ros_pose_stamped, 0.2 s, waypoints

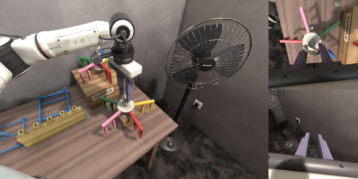R 451 -563 215, 76 -7 -65, -9 -100 0, 28. L 470 167 178, 1 1 -100, 53 85 1, 37. Base. Head 18 44. Camera 150 26 546, 68 22 -70, 31 -95 0
right_pose: {position: {x: 0.4510, y: -0.5633, z: 0.2154}, orientation: {x: 0.906, y: -0.039, z: 0.420, w: 0.018}}
right_gripper: {position: 0.0277}
left_pose: {position: {x: 0.4702, y: 0.1670, z: 0.1778}, orientation: {x: 0.276, y: 0.961, z: 0.006, w: 0.003}}
left_gripper: {position: 0.0365}
base: {forward: 0.0000, left: 0.0000, turn_left: 0.000}
head: {pan: 0.316, tilt: 0.767}

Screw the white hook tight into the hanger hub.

right_pose: {position: {x: 0.4497, y: -0.5633, z: 0.2160}, orientation: {x: 0.906, y: -0.039, z: 0.421, w: 0.018}}
left_pose: {position: {x: 0.4640, y: 0.1661, z: 0.1776}, orientation: {x: 0.340, y: 0.940, z: 0.003, w: 0.001}}
left_gripper: {position: 0.0004}
base: {forward: -0.0001, left: -0.0001, turn_left: 0.000}
head: {pan: 0.313, tilt: 0.767}
